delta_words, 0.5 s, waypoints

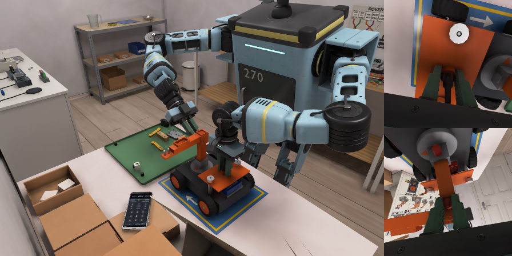R 5 519 819, 53 59 -61, 77 -4 64, 14. L 99 588 707, 0 100 0, -63 0 77, 23. Base. Camera 1517, -1 51 86, 100 2 0

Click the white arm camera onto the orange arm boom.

R right 0 tipnear 1 ccw 1 open 15 L near 1 tipaway 0 open 19 B500500500
